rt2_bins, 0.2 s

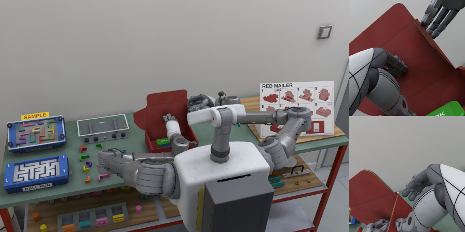R 700 -108 201, 0 95 -31, 100 -1 -3, 44, tips 14 21 134, 25 81 135, 6 82 135, -11 81 131. L 657 2 107, 74 -1 -67, -67 1 -74, 95, tips 10 2 134, 25 -109 135, 6 -109 135, -11 -110 131. Base. Camera -843 434 1274, 79 -24 -57, -28 -96 1

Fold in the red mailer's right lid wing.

0 129 137 128 128 128 128 194 129 141 125 127 121 127 128 124 128 128 126 128 128 128 128 128 128 128 0 128 126 129 128 127 128 128 128 128 128 128 128 128 128 128
